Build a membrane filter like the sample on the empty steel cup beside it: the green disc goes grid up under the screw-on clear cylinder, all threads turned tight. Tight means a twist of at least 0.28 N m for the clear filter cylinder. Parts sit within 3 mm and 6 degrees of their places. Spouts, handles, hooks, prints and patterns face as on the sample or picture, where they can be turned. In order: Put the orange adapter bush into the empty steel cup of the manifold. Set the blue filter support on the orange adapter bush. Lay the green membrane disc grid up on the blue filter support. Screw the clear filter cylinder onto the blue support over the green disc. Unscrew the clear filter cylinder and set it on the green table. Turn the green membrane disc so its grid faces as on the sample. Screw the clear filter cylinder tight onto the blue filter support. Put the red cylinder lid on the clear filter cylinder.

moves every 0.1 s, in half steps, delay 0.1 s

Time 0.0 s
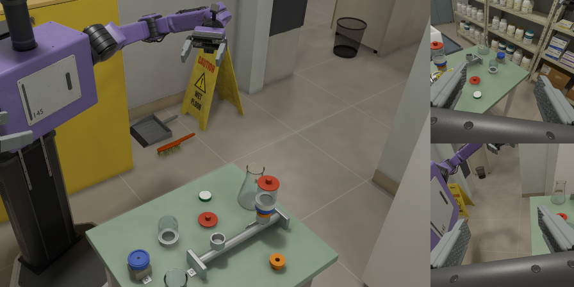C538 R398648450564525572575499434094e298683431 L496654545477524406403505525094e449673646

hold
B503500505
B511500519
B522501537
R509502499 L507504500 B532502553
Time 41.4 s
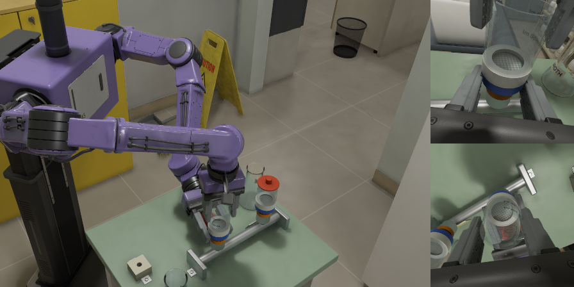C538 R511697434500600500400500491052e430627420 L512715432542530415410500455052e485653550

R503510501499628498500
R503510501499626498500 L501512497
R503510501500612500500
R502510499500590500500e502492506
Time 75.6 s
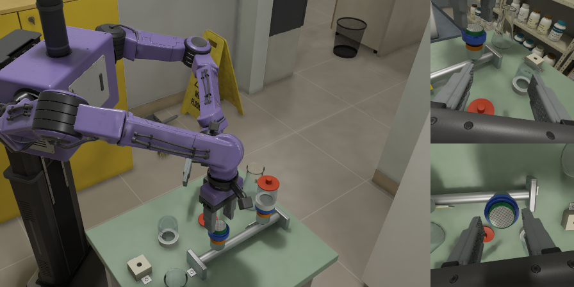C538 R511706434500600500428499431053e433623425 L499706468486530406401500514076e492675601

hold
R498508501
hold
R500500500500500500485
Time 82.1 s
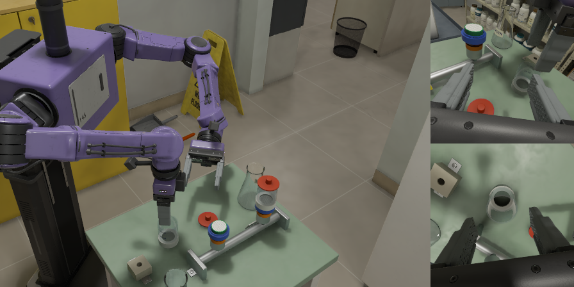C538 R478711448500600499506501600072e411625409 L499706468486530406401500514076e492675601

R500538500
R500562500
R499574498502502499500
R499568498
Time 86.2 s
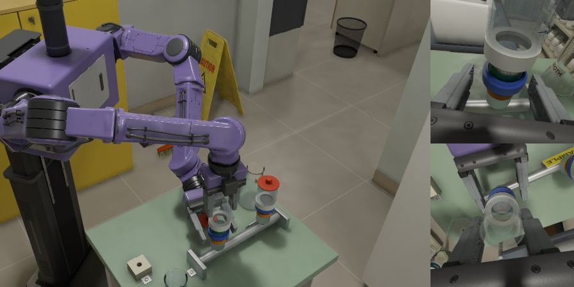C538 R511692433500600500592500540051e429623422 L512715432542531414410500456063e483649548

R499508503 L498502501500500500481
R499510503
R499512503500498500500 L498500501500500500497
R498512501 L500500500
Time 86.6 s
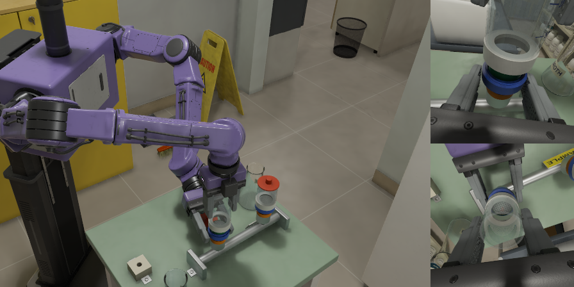C538 R511694433500600500592500540051e430623422 L512715432542531414410500456054e483650548

R498512501 L500498500500498500497
R500510500
R500508500 L500502500501500502490
R501506502 L502508499503500501500
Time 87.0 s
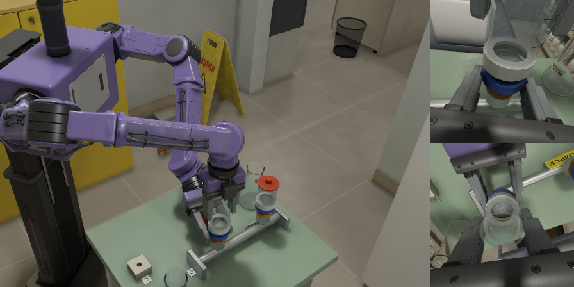C538 R511696433500600500591500541051e430624421 L512715432542531415410500456052e483649548

L501512497
R500502500 L501512497503500501500
hold
hold
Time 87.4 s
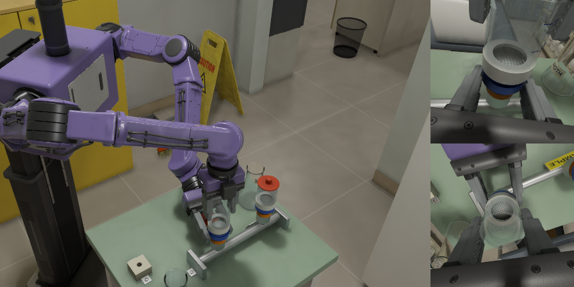C538 R511696434500600500591500541051e430624421 L512715432542531415410500456052e483650547

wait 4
R503502497
R505504496
hold
hold
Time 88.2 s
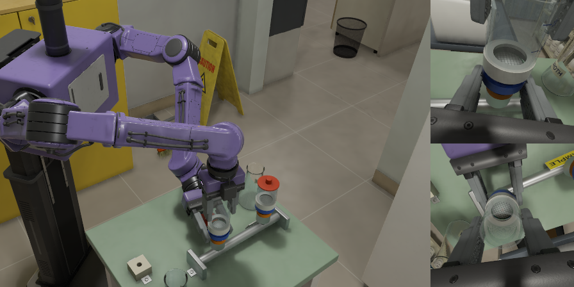C538 R511696434500600500591500541051e430625421 L512715432542531415410500456052e483650547

hold
R503504497
R503508497
R503512497
R503512497
hold
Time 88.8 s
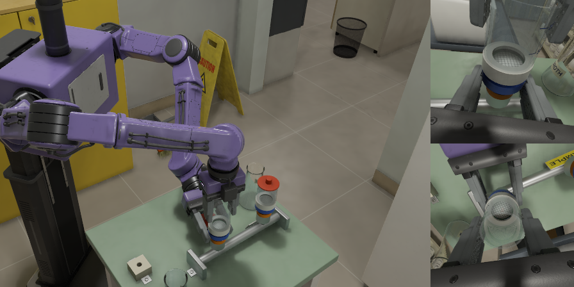C538 R511697434500600500591500541051e430625421 L512715432542531415410499456052e483650547

hold
R503508497501502502500
R503508497501504502500
hold
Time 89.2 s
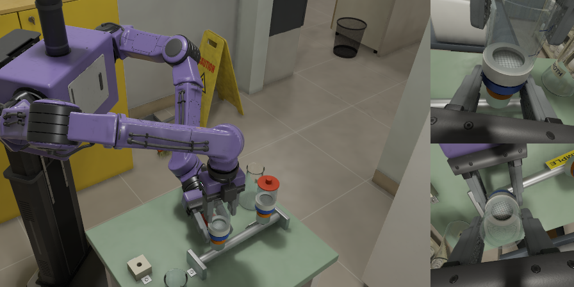C538 R511697434500600500592500540051e431625421 L512715432542531415410499456052e483650547

R503508497501506502500
R503508497501508502500
R503508497500510500500
R503508497500514500500
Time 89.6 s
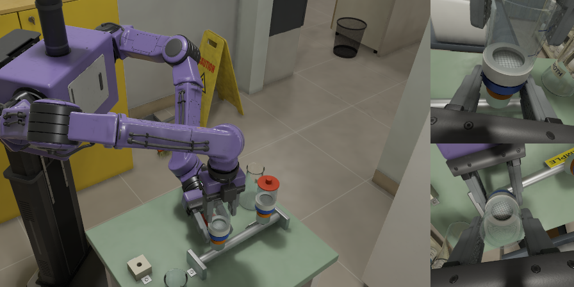C538 R511697434500600500593500537051e431625421 L512715432542531415410499456052e483650547

R503508497500516500500
R503508497501524502500
R503508497501532502500
R503508497500550500500
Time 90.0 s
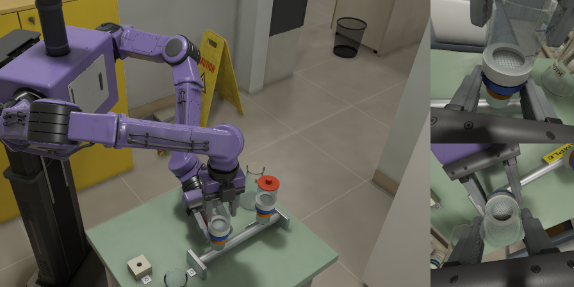C538 R511697434500600500596500527051e431625421 L512715432542531415410499456052e483650547

R503508497500568500500e503494508
R503508497500592500500
R503508497500612500500
R503508497500624500500
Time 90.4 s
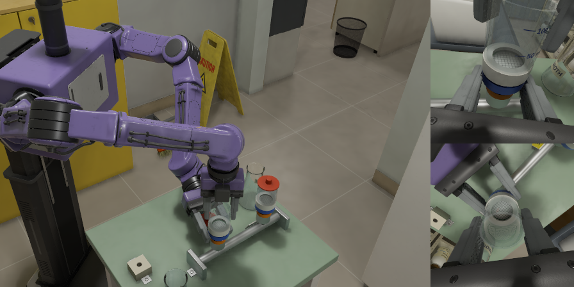C538 R511697434500600499599500485051e431624423 L512715432542531415410499456052e483650547

R503508497500628500500
R503508497500628500500
R503508497500630500500e501490510
R503508497500630500500e502488512
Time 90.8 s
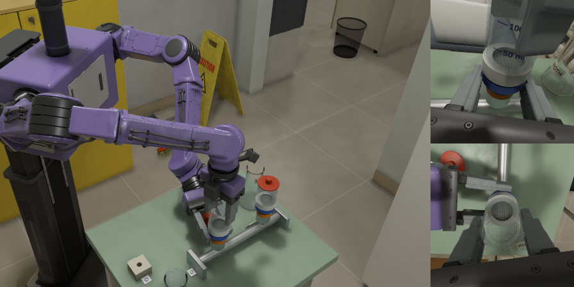C538 R511697434499600500562500422051e431623424 L512715432542531415410499456052e483650547

R503508497499630498500e502488512
R503508497499630498500e501490510 Le494494494
R503510497499630498500e501492510
R503510497499630498500e502490512
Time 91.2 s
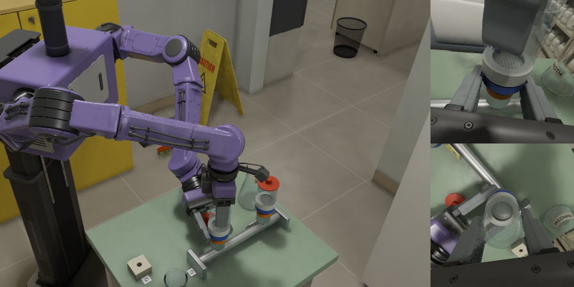C538 R511697434499600500491500400051e431621426 L512715432542531415410500456052e482650547

R505510496499630498500
R505510496498628501500
R505510496498628501500
R505510496497630499500
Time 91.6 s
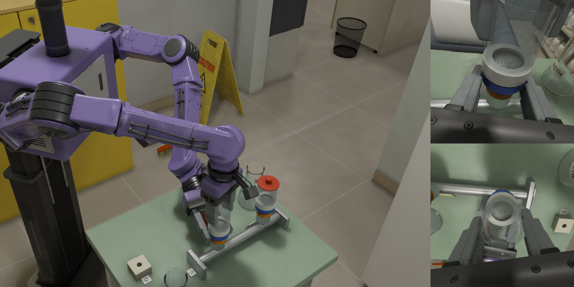C538 R511697434499600501419500441051e432619428 L512715432542531415410500456052e482650547

R503510497497630499500
R503510497497630499500e503484522
R503510497498630501500e506484525
R503510497498630501500
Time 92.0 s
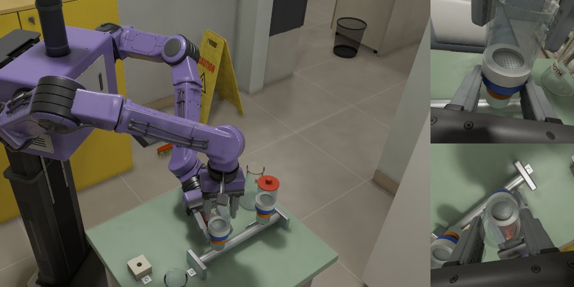C538 R511697434500600501401500513051e432617431 L512715432542531415410500456052e482650547

R503510497498630501500
R503510497498628501500
R503510497498628501500
R503510497499630503500e509486533
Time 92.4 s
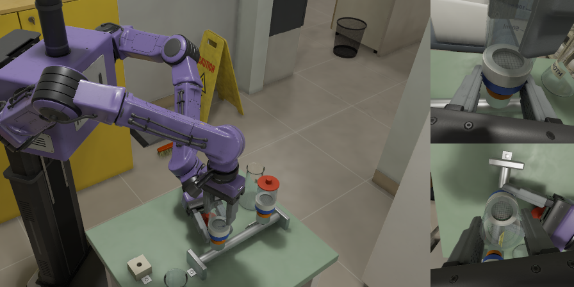C538 R511698434500600501430500572051e433615434 L512715432542531415410500456052e482649547

R503510497499624503500
R503506497499588503500
R503504497499546503512
hold
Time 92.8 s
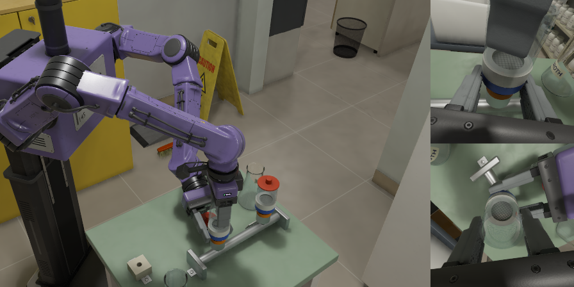C538 R511698434500600500488500599060e434613438 L512715432542531415410499456052e482649547

hold
hold
R501502497500494500500
R503502497500456500500
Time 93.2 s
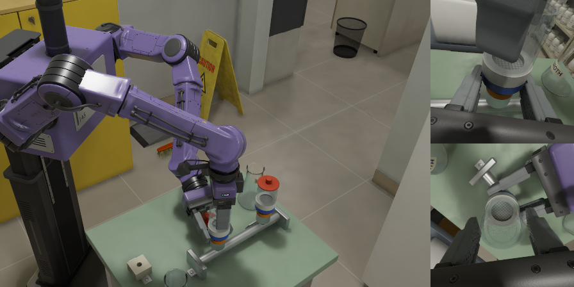C538 R511698434500600500490500599063e434613439 L512715432542531415410500456052e482649547

R503502497500414500500
R501502497500382500500
R501502497500370500500
R502502499501366502500
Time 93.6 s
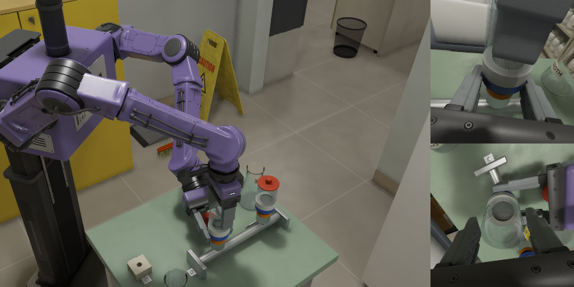C538 R511698433500600500436500577063e433615434 L512715432542531415410500456052e482649547

R502504499501366502500e497514480
R504502499501366502500
R504502499500366500500
R503502497500364500500
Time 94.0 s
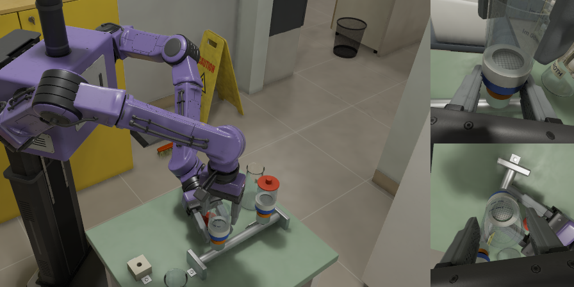C538 R511698434499600500402500518063e432617431 L512715432542531415410500456052e482649547

R501504497502364499500
R501502497503366501500
R501502497501366502500e498510488
R503502497500366500500
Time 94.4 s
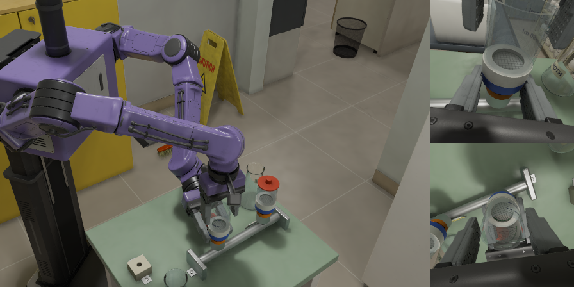C538 R511698433499600500425500434063e432620427 L512715432542531415410500456052e482649547

R504502499500372500500
R504502499500410500500
R502502499500452500500
hold
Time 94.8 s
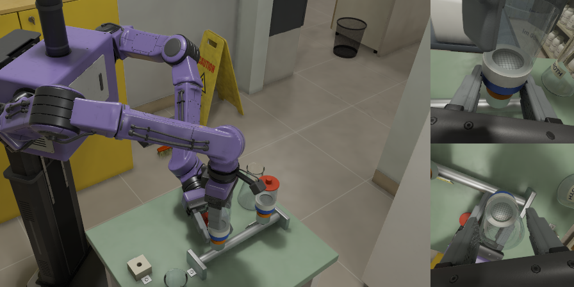C538 R511698434500600499475499403063e431621426 L512715432542531415410500456052e482649547

R501502497500498500483
R503502497
hold
hold
hold
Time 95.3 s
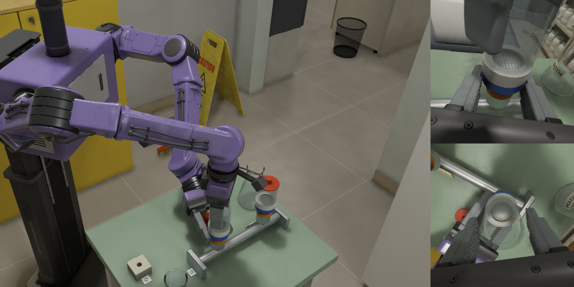C538 R511698434500600499476499403051e431621426 L512715432542531415410500456052e482649547

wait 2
R501506497
R501508497503506501500
R501508497503536501500
R501508497500572500500
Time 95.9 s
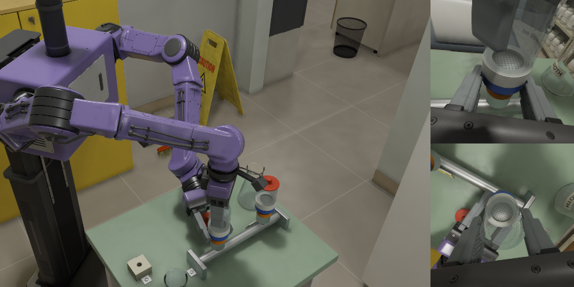C538 R511698434500600499470499404051e431621426 L512715432542531415410500456052e482649547

R501508497500600500500e502490512
R501508497500612500500e503488514
R503508497500614500500e503488516
R504508499500614500500e503490514
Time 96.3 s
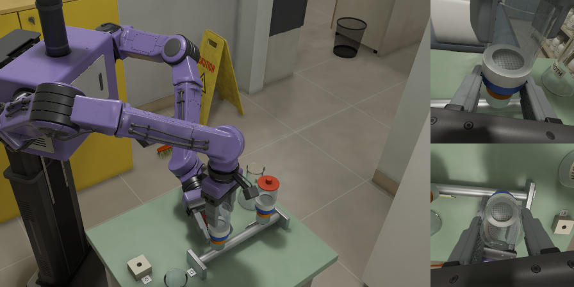C538 R511698433500600499426499432051e432619428 L512715432542531415410500456052e482649547

R504508499500614500500e503490514
R504508499500608500500e503492514
R504508499500578500500e500492513
hold
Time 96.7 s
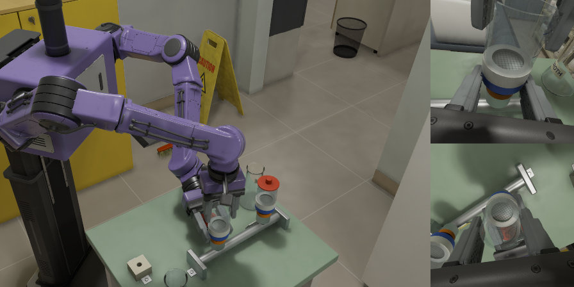C538 R511698433499600500400499495051e432618430 L512715432542531415410500456052e482649547

hold
hold
hold
R504508499499538498500
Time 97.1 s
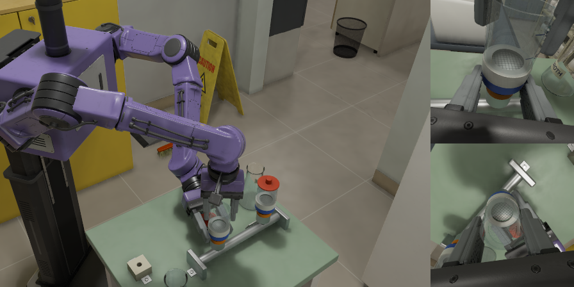C538 R511698433499600500400499501051e432617431 L512715432542531415410500456052e482649547

R504508499499572498500
R504508499499590498500
R504508499499582498500
R504508499499556498500
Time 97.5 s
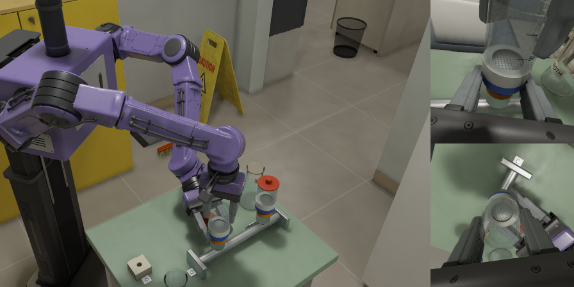C538 R511698433499600500410499543051e433616432 L512715432542531415410500456052e482649547

hold
hold
hold
hold
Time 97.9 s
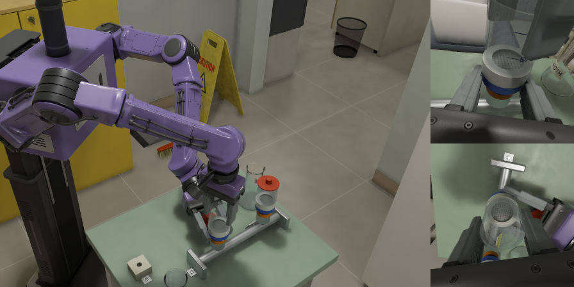C538 R511698433499600500415499553051e433616433 L512715432542531415410500456052e482649547

R506508498500520500500
R506508498499534498500
R506508498499532498500
R506508498499520498500
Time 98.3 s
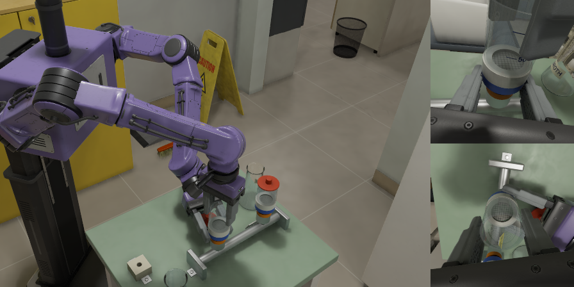C538 R511698434499600500423499564051e433616433 L512715432542531415410500456052e482650547

hold
hold
hold
R506508498499512498500
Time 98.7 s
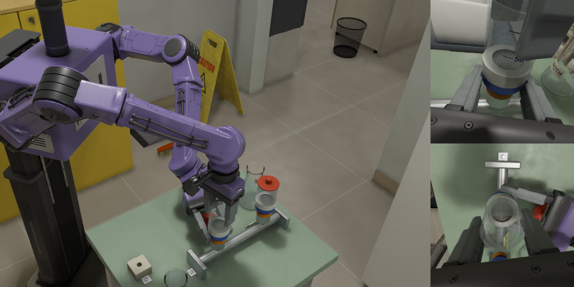C538 R511698434499600500425499566051e433616433 L512715432542531415410500456052e483650547

R506508498499518498500
R506508498499518498500
hold
hold
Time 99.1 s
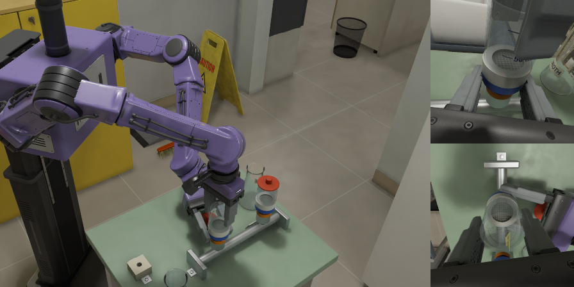C538 R511698434499600501428499569051e433616433 L512715432540531414409500458052e483650548

hold
R506508498498500501500 L502508499
R506508498498494501513 L500506500500494500500
R506506498497492499500 L500504500
hold
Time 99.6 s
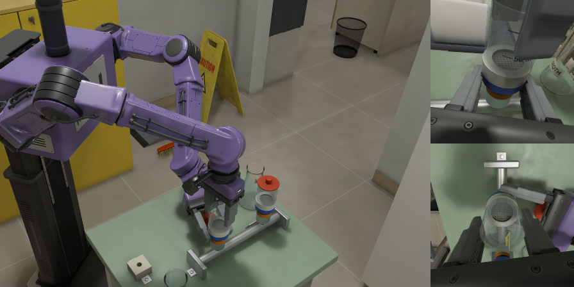C538 R511698433499600500426499567065e433616433 L512715432542531414410500456052e483649547

R502502499499500498500
R500496500 L500504500500500500524
R500480500
R502460499500498500500 L499504503
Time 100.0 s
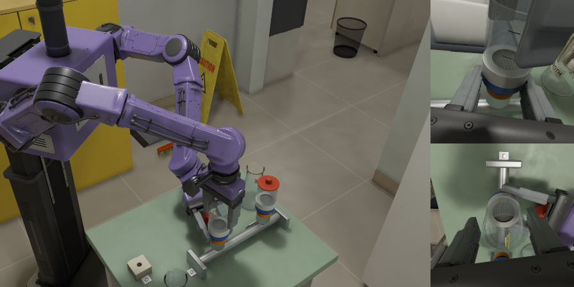C538 R512698433500600500426500567064e433615433 L512715432542531414410500456052e483649547

R501446502499490503500 L493498517
R501446508497478503500 L483492537
R503466527493454504500e505486526 L473478564
R504492549489430506500 L465472588
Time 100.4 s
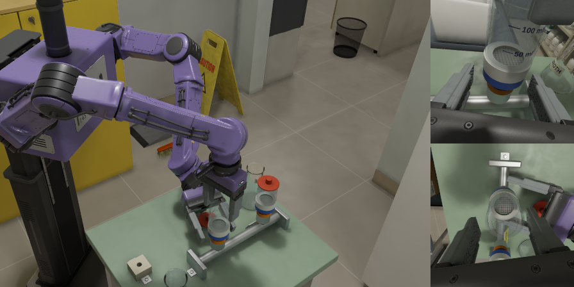C538 R512690434499600498418500557064e431613435 L509714437542531415410500456076e484645551

R505522566485408507500 L474472610
R506544574483394506476 L489478624e519444593
R500556574482386502500 L502484630e518456604
R492560570483382499500 L511488631
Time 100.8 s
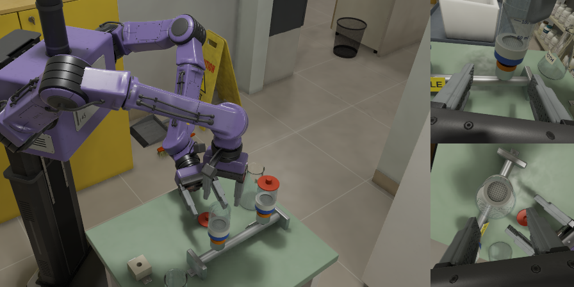C538 R513694444498599489401500511047e435613441 L506710455542531415410500456076e487636566

R478560565484382495500 L513490631
R464560563483382493500 L515490630
R454558558485382488500e471480484 L514490628
R448560553487384487500 L514492622
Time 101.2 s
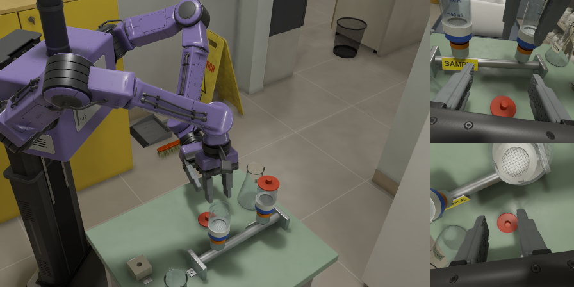C538 R509704456512598482417499444040e432611440 L509708477542531415410500456076e489633588

R450562546490386484500 L511492602e486494602
R457566542493394485500 L509496577e485496579
R474558530497412486500 L507498544e488498546
R490548520499432490500 Le494500525
